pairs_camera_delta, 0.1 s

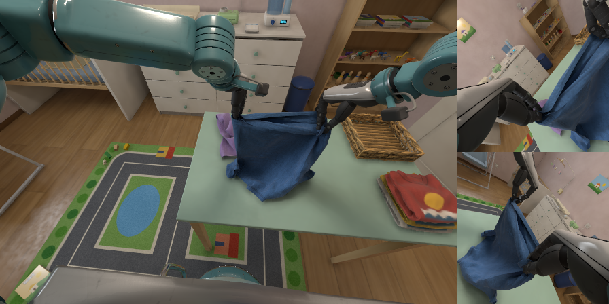R 244 -67 447, 0 61 79, -54 -66 51, 0, tips 15 38 126, 21 52 126, 4 54 127. L 23 -112 480, 0 61 79, -30 76 -58, 0, tips 15 -40 125, 22 -53 126, 5 -51 126. Base. Camera 1376, 0 -61 -79

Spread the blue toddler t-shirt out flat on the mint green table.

R: position x=+3 y=-1 z=+0 rotation rx=-0.1 ry=+0.4 rz=+0.0 thumb thumb_x=+2 thumb_y=+26 thumb_z=-10 index index_x=-1 index_y=-15 index_z=-6 middle middle_x=+1 middle_y=-9 middle_z=-5 | L: position x=-2 y=+2 z=-1 rotation rx=-0.1 ry=-0.3 rz=+0.2 thumb thumb_x=+2 thumb_y=-21 thumb_z=-8 index index_x=-2 index_y=+13 index_z=-6 middle middle_x=+0 middle_y=+7 middle_z=-4
